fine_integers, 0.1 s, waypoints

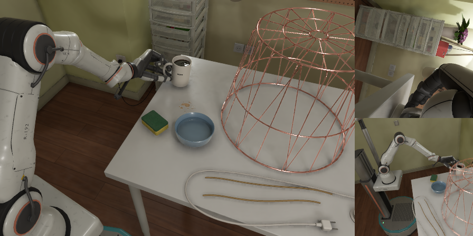R 821 67 51, 57 -69 -45, 76 65 -1, 24, tips 33 59 176, 32 85 179, 6 122 178, -15 56 153, -27 48 89. Camera 65 -437 756, 58 35 -74, 52 -86 0
82081,6729,5063,8705,18865,-5495,2375,3335,5876,17563,3192,8539,17930,577,12223,17813,-1472,5620,15258,-2672,4780,8864

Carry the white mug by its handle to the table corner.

79853,6552,9063,8679,18902,-5450,1161,3513,6649,17180,3055,7469,17626,574,12206,17810,-1420,4997,14782,-2671,4779,8851
